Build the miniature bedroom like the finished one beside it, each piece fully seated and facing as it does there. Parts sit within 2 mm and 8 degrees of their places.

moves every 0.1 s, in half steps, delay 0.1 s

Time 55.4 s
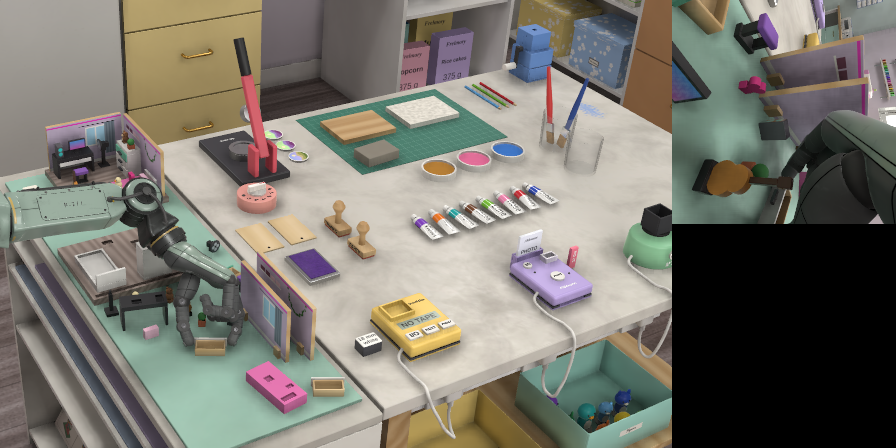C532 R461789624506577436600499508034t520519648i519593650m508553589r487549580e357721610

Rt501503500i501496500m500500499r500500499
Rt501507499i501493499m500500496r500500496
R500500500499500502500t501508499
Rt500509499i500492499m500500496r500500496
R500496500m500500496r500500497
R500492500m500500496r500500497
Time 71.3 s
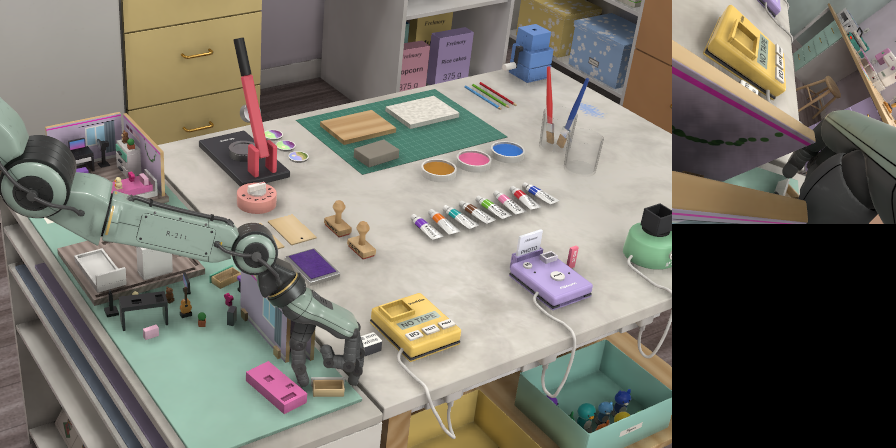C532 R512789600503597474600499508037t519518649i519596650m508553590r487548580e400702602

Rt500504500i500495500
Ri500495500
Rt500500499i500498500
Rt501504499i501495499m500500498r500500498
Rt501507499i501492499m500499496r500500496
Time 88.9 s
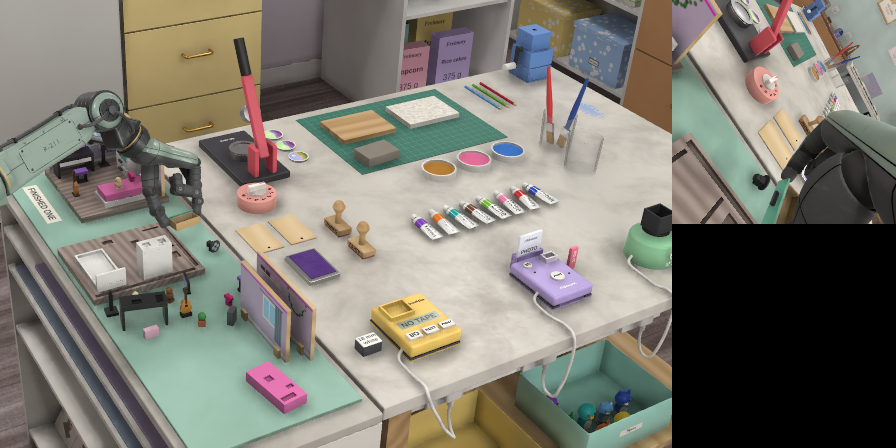C532 R437769692522594473578500563033t519521648i519591650m508554575r487551567e351721617

R439530465496504500500
R467542477
R487538489
R500524491
R506512487499500502500
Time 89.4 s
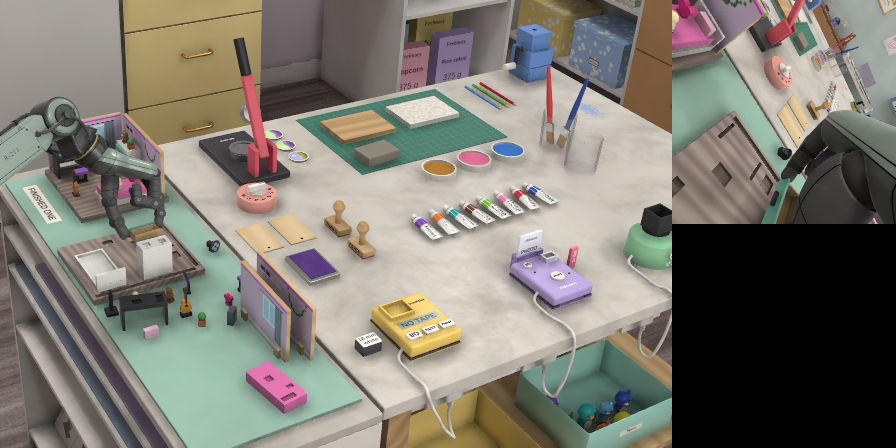C532 R423774685523592469580500559033t519521648i519591650m508554575r487551567e343723608

R508504488
R504502491
R503500495
hold
hold
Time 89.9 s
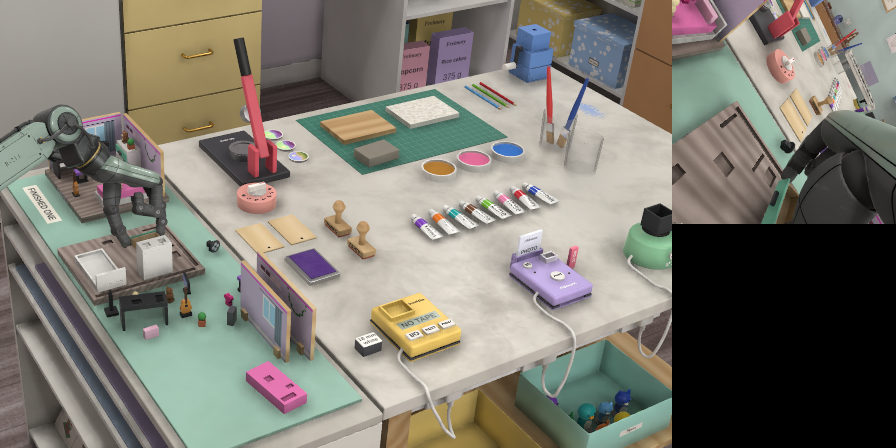C532 R424776683522593469580501559033t519521648i519591650m508554575r487551567e343724607

R502498496499500497500
R503498495
R503500495t499508499i502492499
R503500495
hold
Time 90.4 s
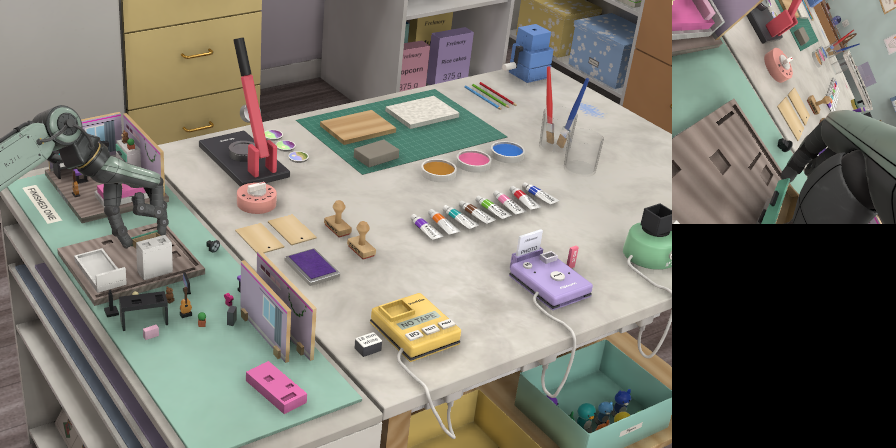C532 R425776681523592469580500559033t518521648i520591650m508554575r487551567e342724606

hold
hold
R501502498502504496500
R499504497504506497500
R500502496504506500500
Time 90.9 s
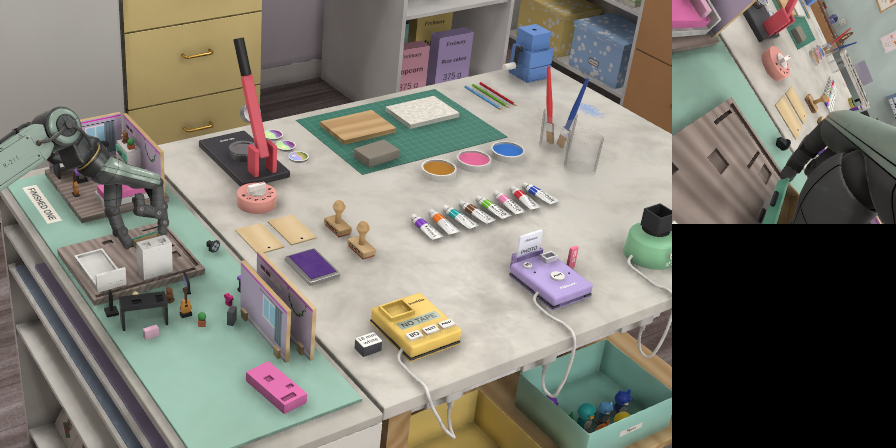C532 R425776681523592469582498557033t518521648i520591650m508554575r487551567e342724606

R504498496505506503500
R505496494507504504500
R504496496507504504500t501508499i500492499
R502498496505502503500
hold
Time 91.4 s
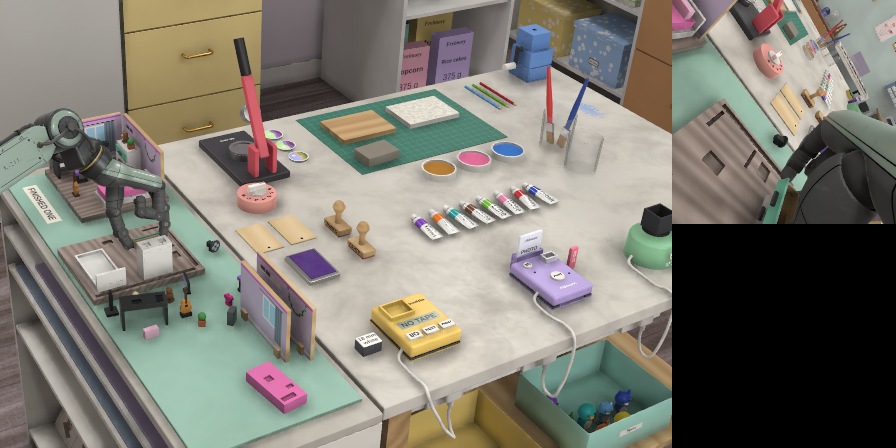C532 R425776680520595474584497554033t518521648i520591650m508554575r487551567e342724605

R500500500500500500500
hold
hold
R505500494504500504500
R508498488508502506500t502508499
R509498487506502505500
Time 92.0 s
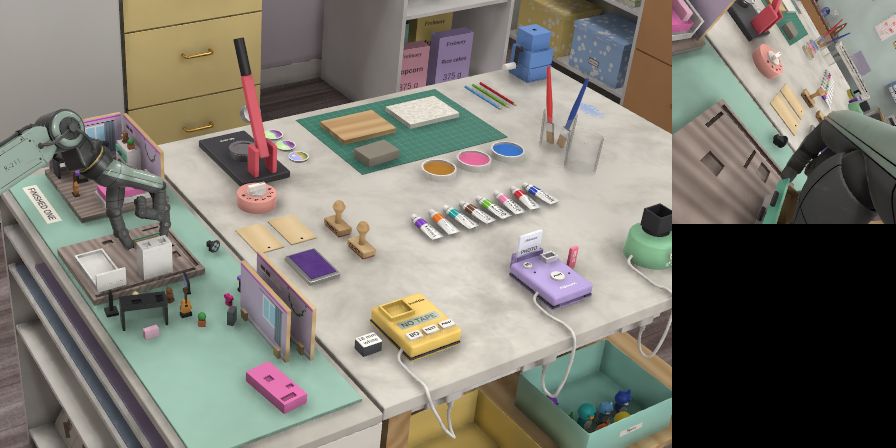C532 R426776680518595475584498554033t518521648i519591650m508554575r487551567e341724604

R509498487
R507500490
hold
hold
hold
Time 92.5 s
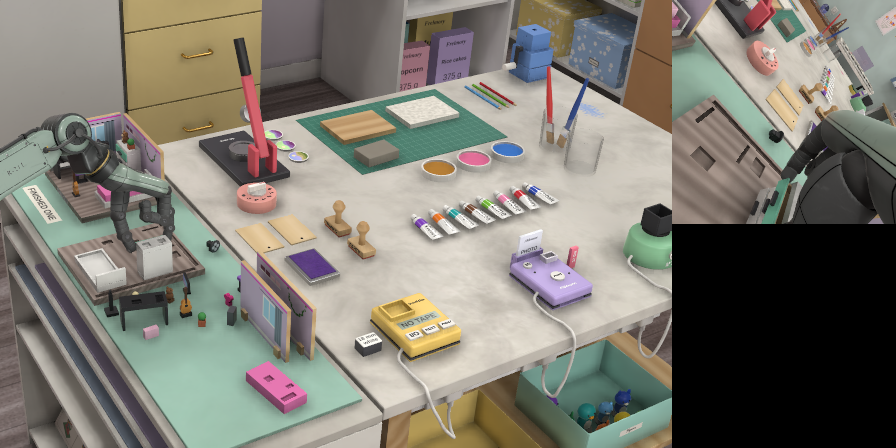C532 R428775677516596478585498553033t520521648i519591650m508554575r487551567e341724603

Rt500504500i500496500
Rt500499500i500499500
Ri500501500
Rt500499500
Ri500501500
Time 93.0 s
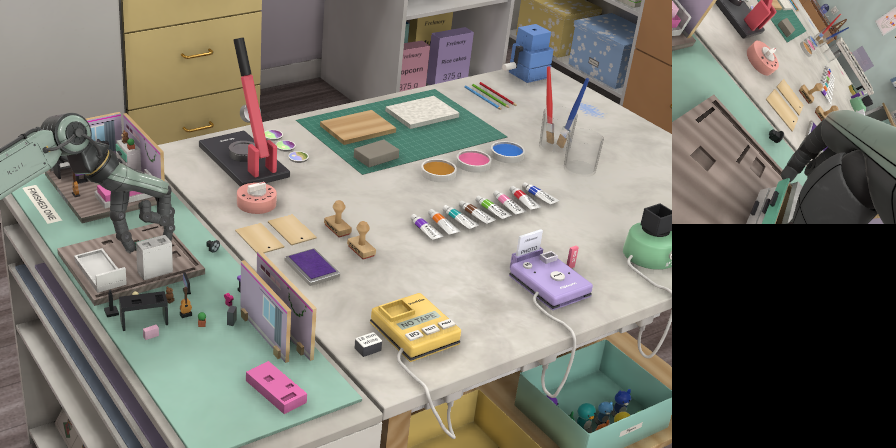C532 R428775677516596478585498553035t519519649i519593650m508554575r487551567e341724603

Rt500499500i500501500
Rt500496500i500504500
Rt500497500i500503500
Rm500499504r500499504
Rm500498508r500497507
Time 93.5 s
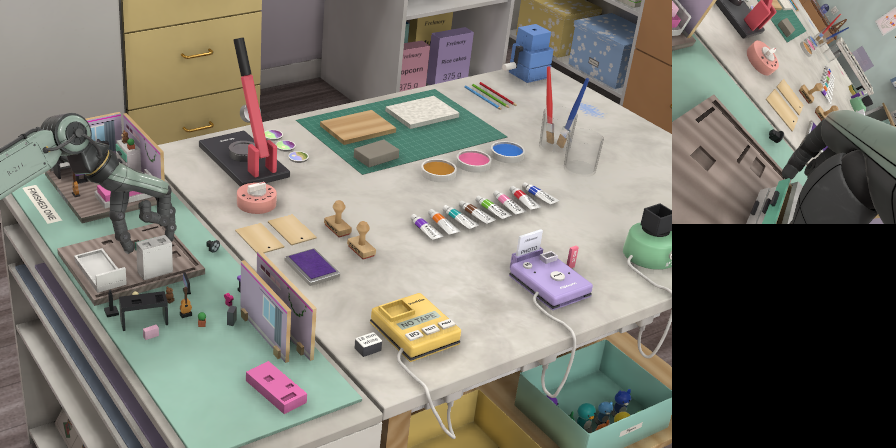C532 R428775677516596478585498553040t519516649i519596650m508554575r487551567e341724603

R496500503m500498509r500498509
R493500510m500499508r500499507
R490500515m500500506r500500505
R489498517m500501504r500500503
R491498513
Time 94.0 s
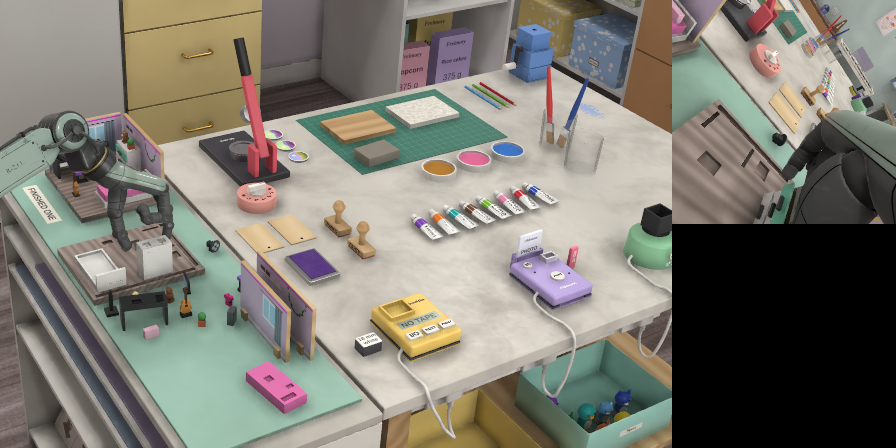C532 R426775679516596478585498553039t519516649i519596650m508552588r487549578e341724604

R496500507m500500501r500500501
Rm500500501
hold
hold
R500500500501504498500t500504500i500496500
R503498499502508496500t500507500i500493500
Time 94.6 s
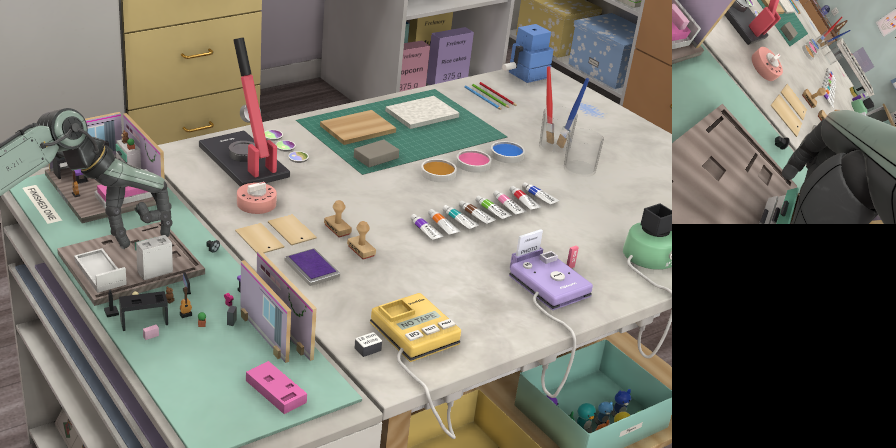C532 R425775681516596478585498553039t519516649i519596650m508553590r487549579e342724605

Rt500510500i500490500
R501500498t500511500i501489500
Rt500510500i501493500
R502500496t500504500i501495500
Rt500502500i500496500
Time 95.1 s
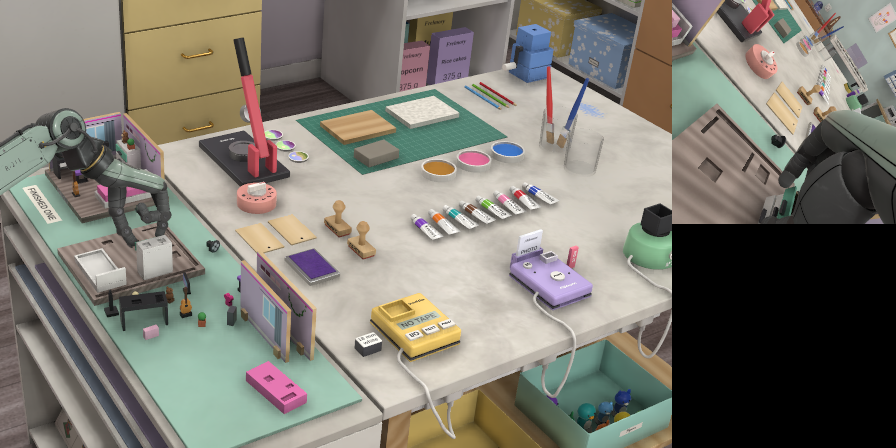C532 R426775680516596478586497550019t519530649i520583650m508553589r487549579e342724605

R501500498t500499500i500499500
R501500498t500504499i500495499m500500498r500500499
R502500496t500501500i500499500m500500501r500500501
R504500496m500500501
R505500494t500503499i500496499m500500499r500500499
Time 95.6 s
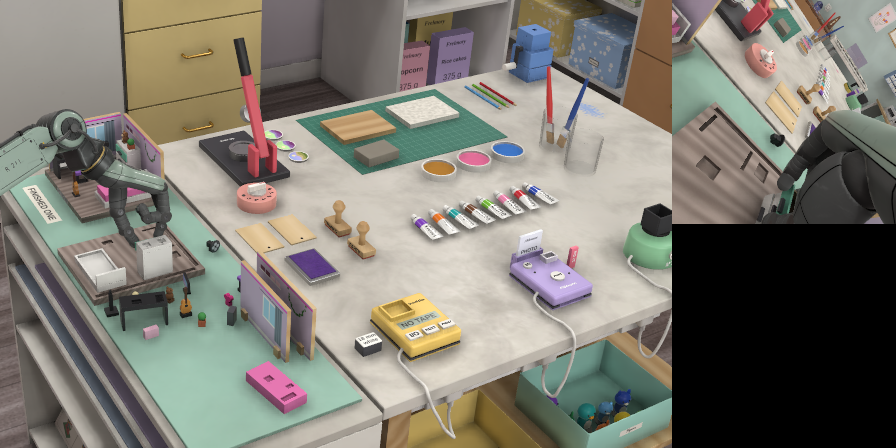C532 R426775680517596478586497550015t520532648i520579650m508552589r487549579e341724604

R504500491t500501500i499500500m499500500r500499500
R504500491t500502500i500498500
R503500495t500504499i500496499m500500498r500500498
R502500496t500506499i501493499m501500496r500500496
Rt500502500i500498500
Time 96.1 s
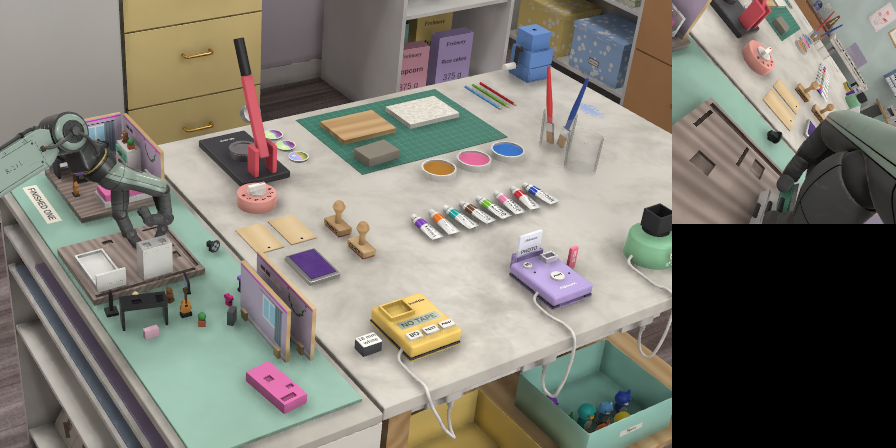C532 R427775678516596478586497550010t520535648i521576649m508552588r487548578e341724604

Rt499496501i499505501m500500503r500500502
Rm500500503
Rt500496501
Rm500500501
hold
hold
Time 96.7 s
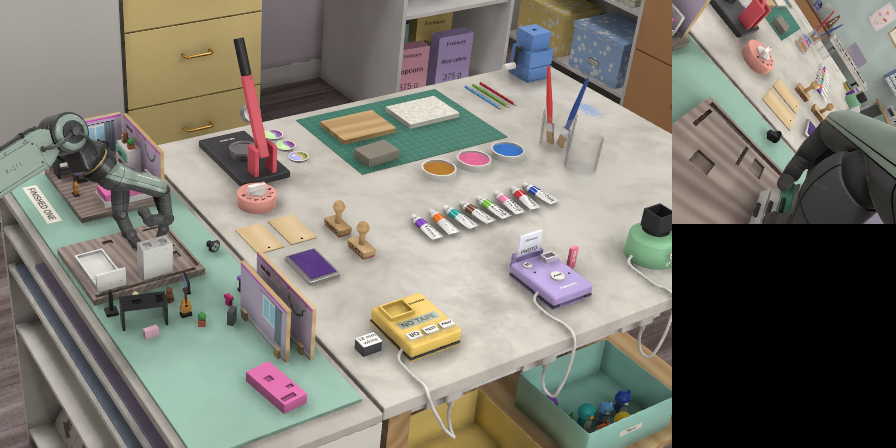C532 R427775678517596478586497550015t520532649i520579650m508552589r487548579e341724604

hold
R497498505t500504500i500498500
R493494510t500503500i500499500
R495478506498500499500t500506499i501495499m500500499r500500499
R495464497496502498500t500502500i500499500m499500500r500500501
R489454477488504492500
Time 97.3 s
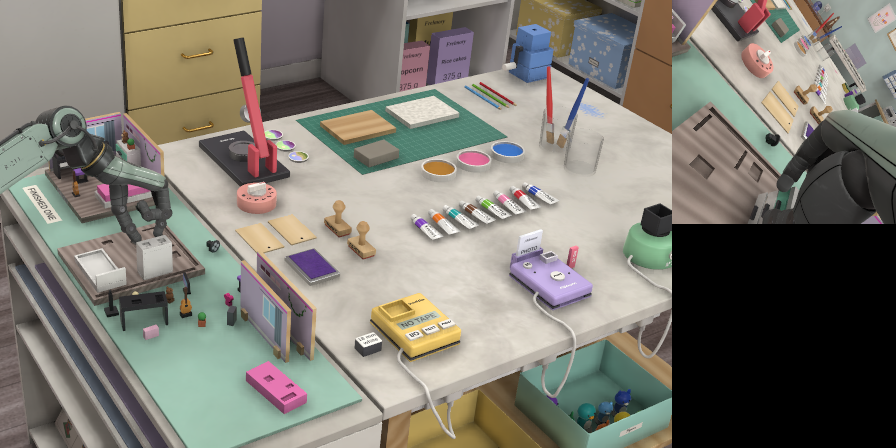C532 R426772679517596477587497550009t520536649i521577650m508552589r487548579e341724604

R481456453480508486500t500503499i500498499m500500499r500500499
R473482433471510481500t500501500i500499500m500500501r500501500
R470512420466512479500r500501500
R470530416464514478500t500503500i500497500m500500499r500500499
R471538419465512480500t500507498i501493498m500500496r500500496
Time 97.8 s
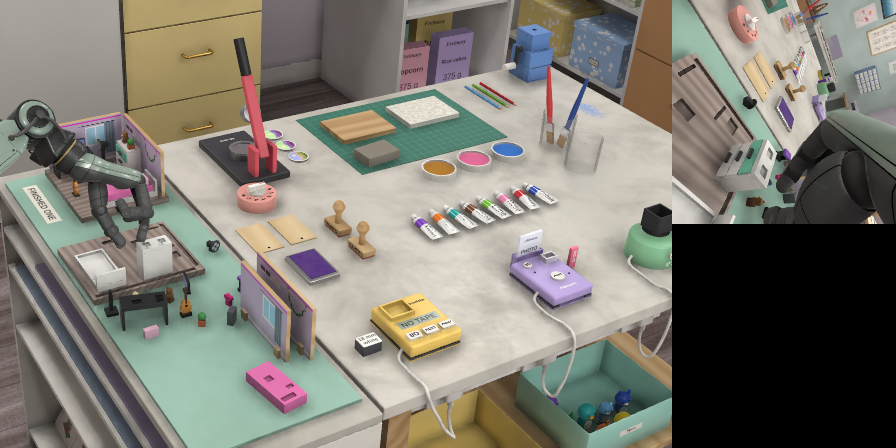C532 R421767662529584454590493543007t520538649i521576650m508552590r487549580e337724598

R475536429472510484500t500499500i500499500m500501500r500499500
R480532441480508490500m500500502
R486528460489504495500r500500503
R491526473m500500501
hold
